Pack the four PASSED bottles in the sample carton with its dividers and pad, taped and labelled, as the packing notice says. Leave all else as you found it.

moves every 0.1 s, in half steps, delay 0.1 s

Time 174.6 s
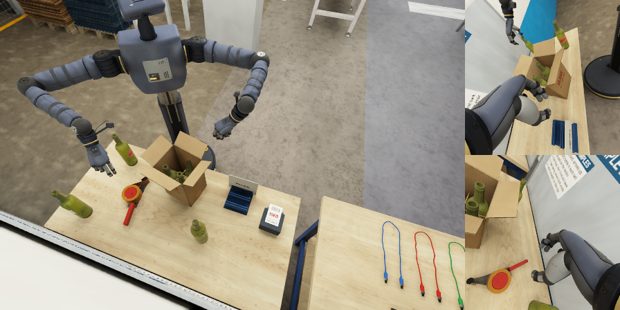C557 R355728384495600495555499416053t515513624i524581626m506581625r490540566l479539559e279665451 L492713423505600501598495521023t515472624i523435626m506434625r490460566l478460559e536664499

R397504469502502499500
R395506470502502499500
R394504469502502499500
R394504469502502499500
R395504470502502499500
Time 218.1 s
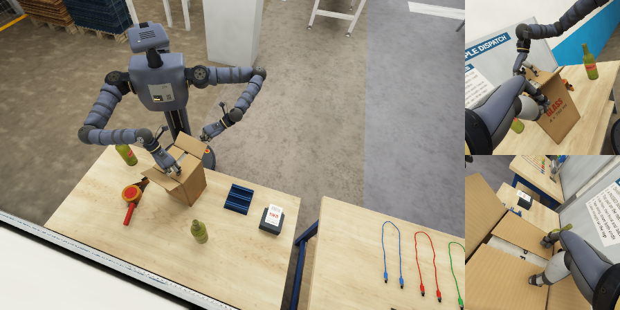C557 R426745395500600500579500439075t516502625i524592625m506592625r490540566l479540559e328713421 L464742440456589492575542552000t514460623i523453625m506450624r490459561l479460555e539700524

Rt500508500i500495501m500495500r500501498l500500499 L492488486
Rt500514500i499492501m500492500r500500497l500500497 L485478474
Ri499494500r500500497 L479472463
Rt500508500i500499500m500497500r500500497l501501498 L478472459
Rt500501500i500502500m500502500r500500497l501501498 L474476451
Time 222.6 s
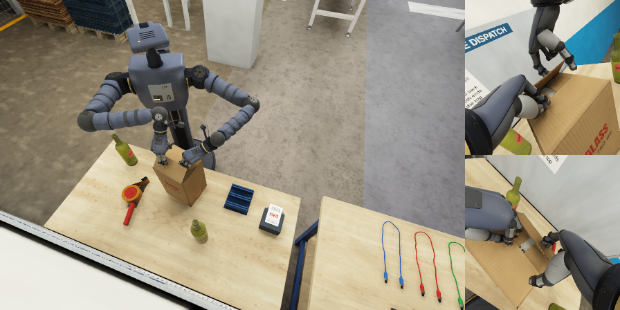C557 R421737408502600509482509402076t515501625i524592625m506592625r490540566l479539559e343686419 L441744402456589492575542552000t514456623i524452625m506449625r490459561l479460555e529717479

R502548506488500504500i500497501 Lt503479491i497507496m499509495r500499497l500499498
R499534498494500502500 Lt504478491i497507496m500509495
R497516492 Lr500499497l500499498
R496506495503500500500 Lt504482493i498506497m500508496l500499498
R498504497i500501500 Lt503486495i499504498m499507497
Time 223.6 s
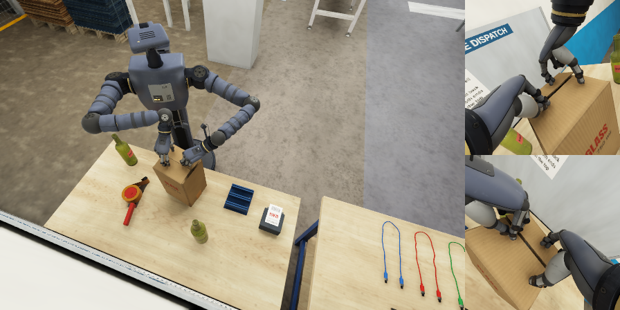C557 R421742410500600499483500402076t515501625i524592626m506593625r490540566l479539559e346689419 L442741402456589493575542552000t513456624i523454624m506449625r490458558l479459552e529716480

R500442497e499448511 L519448508t503487495i499503498m500507496
R502440499e497454512 L519446508
R499440498i500499500e495444517 L519446505t503488496i499503499m499506497r500500499
R499446498e497452515 L515452506t502490496
R499458498e499470511 L512462506t502491497i499502499r500499498l501499498
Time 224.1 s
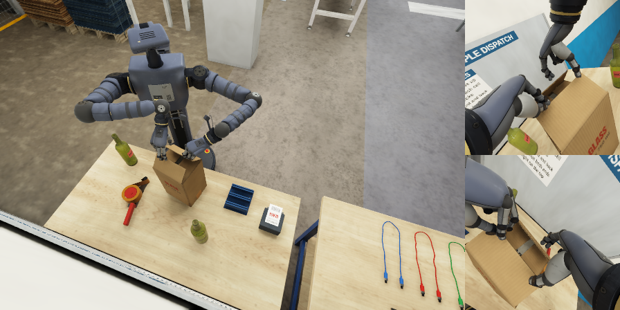C557 R421726409500600500482500402077t515501625i524593626m506592625r490540566l479539559e345674422 L448727404456589492575542552000t514456624i523452625m507449625r490459559l478460554e531711482

R500478500 L507480502t502496498i500500499m499503498r500499497
R500492500 Lt502500499i501498500m499501499r500499499
Lr500501502l500501502
Lt502498499i501498500r500501504l500501503
L498500501
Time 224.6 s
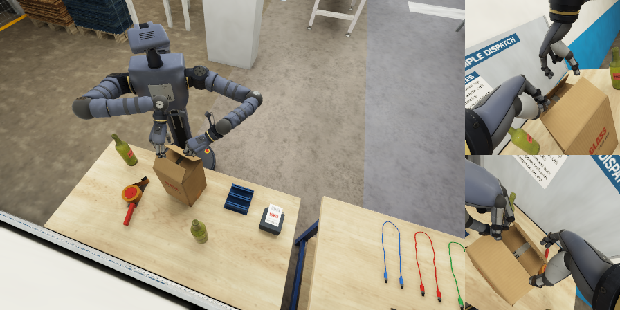C557 R421722409500600500482500402077t515501625i524592626m506592625r490540566l479539559e345670424 L449724404456589493575541552000t513457623i523453625m505448625r490458559l479459553e532709482

hold
Lm500501500
R498500501
Lt501498499i501497501
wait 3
Rt500497500i499504500m500502500r499500503l500500501 Li501498500
Rt500492500i498505501m499507501r499502527l501497512
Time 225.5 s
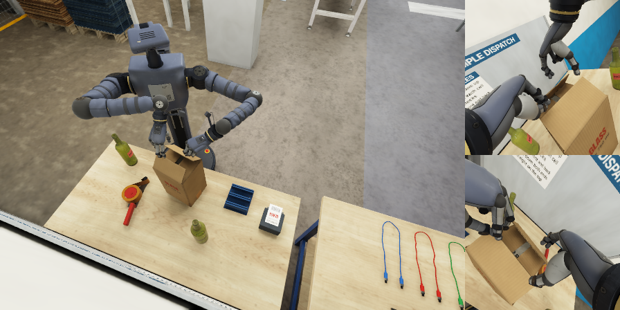C557 R421722409500600500482500402077t515501625i523593626m506593625r490540566l479539559e345670424 L449724404456589493575542552000t514457623i524452625m505448625r490459561l478460555e532709482

Rt500489499i498511499m498511500r496527551l499510538
Rt500491498i498506499m498511499r497558549l494543546
Ri499506498m499507499r497557526l492565527
Rr501539503l495549504
Rr501517498l499523494 Li501497501
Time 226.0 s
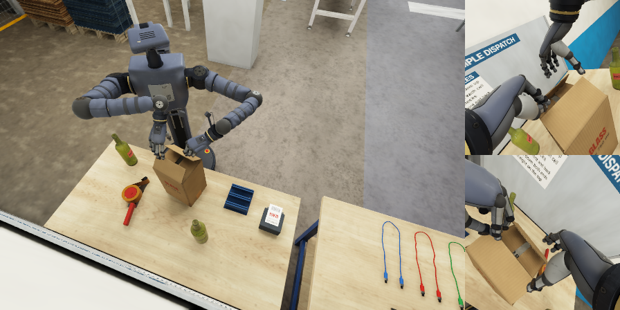C557 R421722409500600500482500402096t515489623i521604624m504606625r486596624l472590608e345670424 L449724404456589493575541552000t513457623i524453625m505448625r490459561l478460555e532709482

Rt500499500l500508496
hold
hold
hold
R484494490498492501500t500503501i500494501m500496500r500497500l500498501
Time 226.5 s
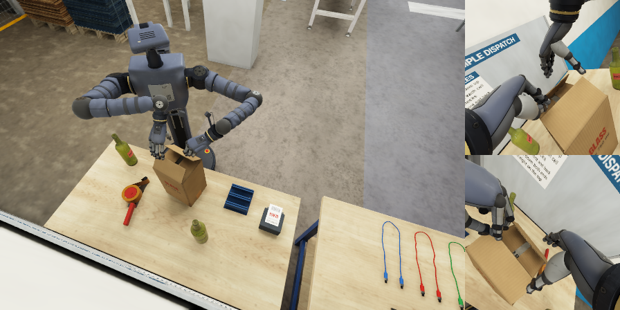C557 R421722409500600500482500402096t515487623i521606624m504606625r487607622l472604602e345670424 L449724404456589493575541552000t514457623i524451625m505448625r490459561l478460555e532709482

R465488479498484504500t500512501i500483501m500487500r500488500l500491505
R447482468497476505500t500511501m500487500l500492504
R435482462497468505500t500513500i500487500m500487500r500490499l501493503
R431496460495466507500t500512500m500489500r500489499l501492503
R435516462495464507500t500504500m500499500r500490500l500491502e410522515
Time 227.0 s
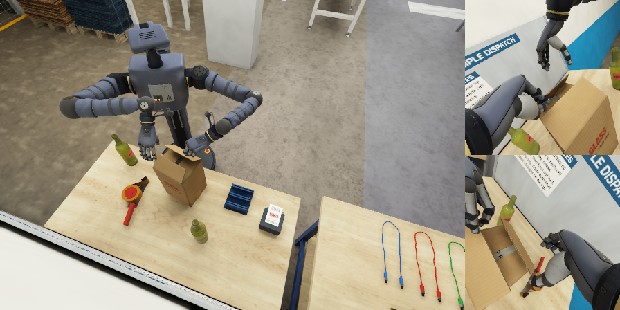C557 R409718402496600497503497400071t515502624i521586625m504590625r487593622l472594607e331671425 L449724404456589493575542552000t514457623i524451625m505448625r490459561l478460555e532709482

R442540465495464507500t500512500i500492500m500497500e416532516 Lm500502499
R447558468495464507500t500503500i500498500m500499500e424542517
R452570472495464507500t501512500i500495500m500495500
R452574472495464507500t500498500i500503500m500497500
R452578472495464507500
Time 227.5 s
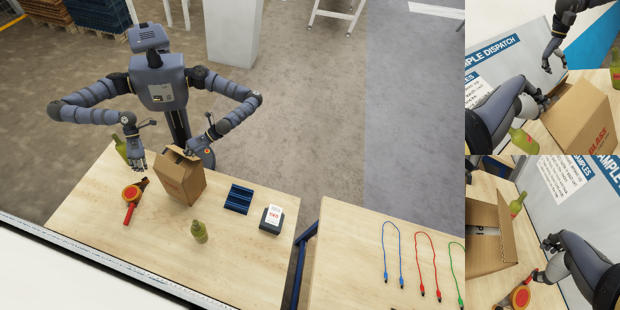C557 R394732393492599490537494407052t515515625i521580625m504585625r487584622l472586609e309681429 L449724404456589493575542552000t514457623i524451625m505449625r490459561l478460555e532709482

R452576472494464505500
R452576472492464506500e445538531 Li500499500
R451576473493464508500
R452576472495464507500
R452578472495464507500
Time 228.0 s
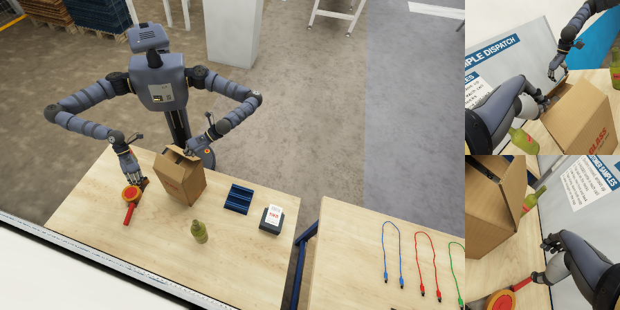C557 R380753384490598482566493426058t515510624i521583625m504584625r487584622l472586609e294693436 L449724404456589493575542552000t514457623i524452625m505449625r490459561l478460555e532709482

R451578473495464507500
R451576473495464507500
R452576472495462507500e492508506 Lt500498499e500502500
R453576473495462507500e499504498
R456568473495466507500e503508495
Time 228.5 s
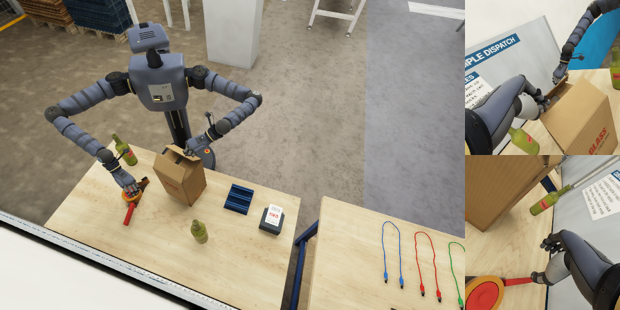C557 R367775377492596475588495453058t515510624i521583625m504584625r487584622l472586609e288699441 L449724404456589492575541552000t513458623i524453625m505449625r490459561l478460555e532709482

R460562475494470505500e503526498
R461560477492470506500e498554504 Li501497500
R459564477495468507500e499572508
R460570478495470507500e505578509
R468578482495476504500e514570504
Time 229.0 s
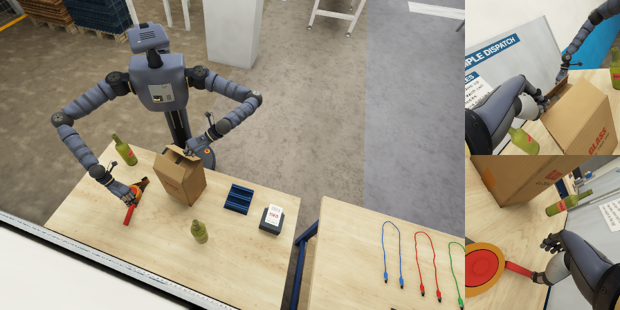C557 R356792369495595468598498480058t515510624i521583625m504584625r487584622l472586609e289710441 L449723404456589492575542552000t513458623i524453625m505449625r490459561l478460555e532710482

R479582489497482502500e522560498
R492566493 Li502497501
R499546498 Lt500498499
R500522500
hold
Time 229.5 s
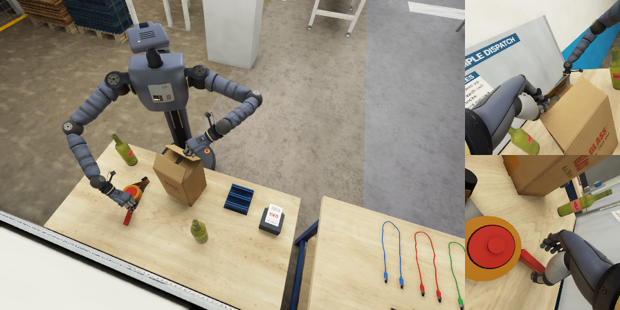C557 R352809367497594466600500490058t515510624i521583625m504584625r487584622l472586609e293724442 L449724404456589493575541552000t514458623i525452625m505449625r490459561l478460555e532709482

Li500498500
hold
hold
R500514503500498500500t500502500i500498500m500499500r500498500l500497500
R500528503t500510500i500490500m500490500r500490500l500489500
R501536502500498500500t500512500i500488500m500488500r500488500l500487500
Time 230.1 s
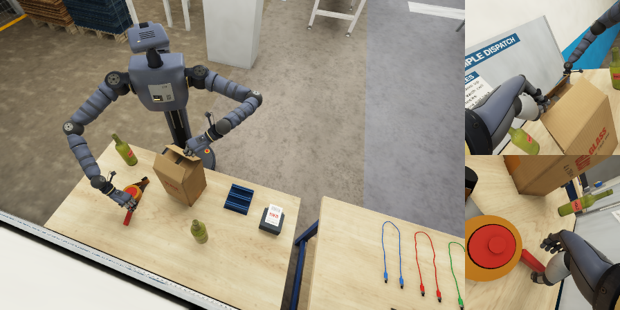C557 R352811367497594466600500491058t515510624i521583625m504583625r487584622l472585609e294726442 L449724404456589493575541552000t513458623i524453625m505449625r490459561l478460555e532709482

R501538502t500511500i500488500m500488500r500488500l500487500
R501536502498498501500t500510500i500488500m500488500r500488500l500489500
R501528502t500510500i500495500m500495500r500494500l501495500
R501516502t500504500i500495500m500495500r500494500l501496500
R500506500500500500500t500504500m500497500
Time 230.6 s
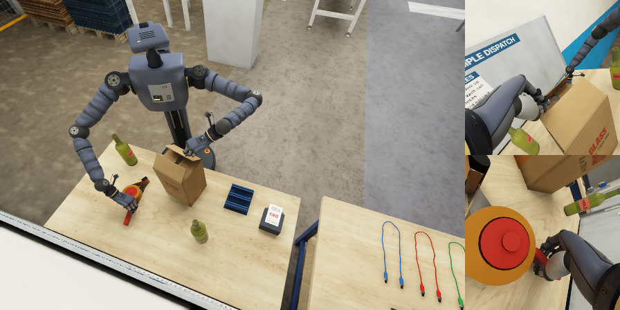C557 R353820368497594466600500492023t515527625i521565625m504566625r487566622l472567609e297732442 L449724404456589493575541552000t513458623i524453625m505449625r490459561l478460555e532709482

Rt500503499m500499500r500494500l500495500
Rt501509497i500495498m500498499
Rt501514496i500493498m500497499r500497499
Rm500497499r500496498
Rt501514496i500493498m500497499l500498500
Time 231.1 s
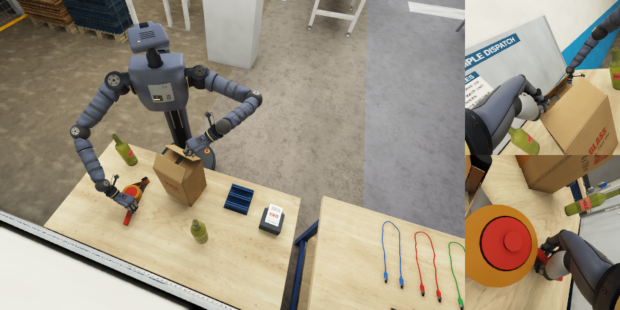C557 R353821368497594466600500493018t515530624i521563625m504563625r487562622l473561609e298733442 L449724404456589493575542552000t513458623i524453625m505449625r490459561l478460555e532709482

Rr501497499
Rm500497499
hold
hold
hold
hold
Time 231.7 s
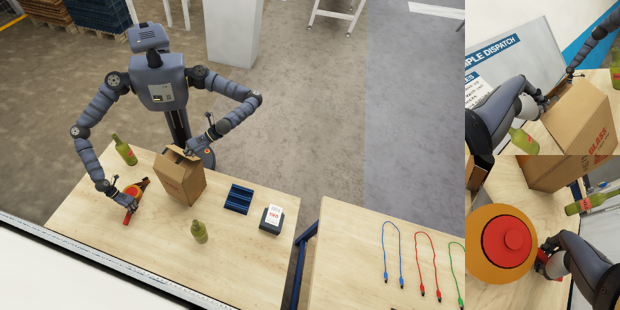C557 R353821368497594466600500492018t515530624i521563625m504563625r488562622l472559609e298733442 L449724404456589493575541552000t513458623i524453625m505449625r490459561l478460555e532709482

R500498500
hold
hold
R500478503507500499500
R501454507514500499500e490464487
R501438512517500499500e484452490
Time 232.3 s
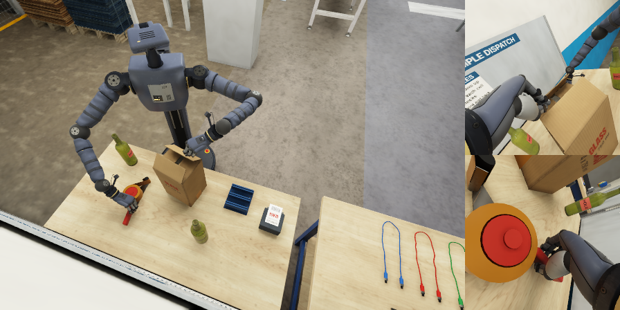C557 R353819368497595468600500493018t516530624i521563625m504563625r488561622l472559609e297732442 L449724404456589493575541552000t513458623i524453625m505449625r490459561l478460555e532709482

R502432519519500498500e482454494
R501432524522500498500t499513496r500499500e482456499
R502434529522500498500e485460497
R502436532523500500500
R504438535523500500500t499512497i499494499m500498500
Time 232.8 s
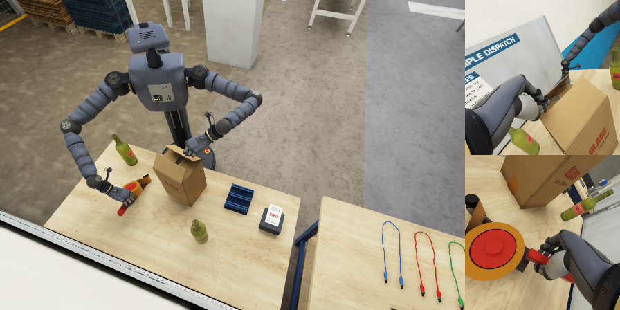C557 R353802374499599485600500493018t516529624i521562625m504562625r488561622l472559609e292720440 L449724404456589493575541552000t513458623i524453625m505449625r490459561l478460555e532709482

R503444539522500498500r500498499
R504448540522500498500
R503456539520500500500t499511497i500496498m500499499
R504468530514500499500t499508498i500498499r499500500
R502482519t499506498m501500500
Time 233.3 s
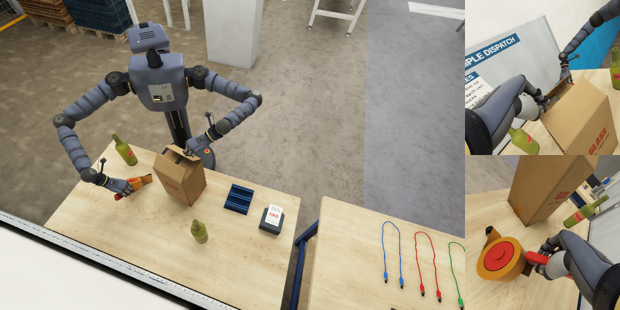C557 R354788385500600504600500493019t515529625i520562625m504562625r488561621l473560609e288713442 L449724404456589493575541552000t513458623i524453625m505449625r490459561l478460555e532709482

R502492506503500500500t499507498m500499500
Rt500511497i500496499r501499500
Rt501514496m500498499
Rt502519495i500493498m500496499r501498499
Rt504531488i500486495m500492497r500496499
